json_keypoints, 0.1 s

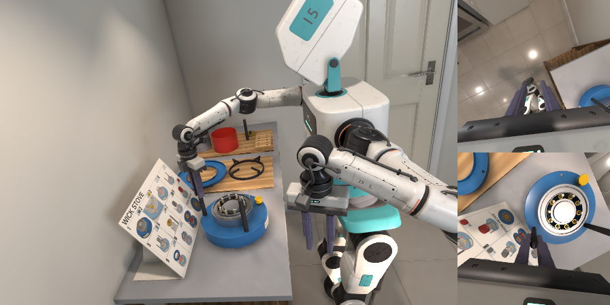R 587 0 173, 0 0 -100, -67 75 0, 17. L 220 421 257, 0 0 -100, 92 -39 0, 37. Base. Camera 335 972 829, 10 -89 -45, -98 -2 -18
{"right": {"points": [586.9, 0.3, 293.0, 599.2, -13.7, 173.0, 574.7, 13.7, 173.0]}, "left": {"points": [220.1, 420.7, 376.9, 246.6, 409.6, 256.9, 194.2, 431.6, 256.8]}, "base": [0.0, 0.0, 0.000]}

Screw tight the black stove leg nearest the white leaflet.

{"right": {"points": [586.1, 0.6, 293.0, 589.3, -13.1, 173.1, 582.7, 13.9, 173.0]}, "left": {"points": [219.8, 420.5, 376.8, 246.3, 409.5, 256.9, 193.9, 431.4, 256.7]}, "base": [0.0, -0.1, 0.000]}
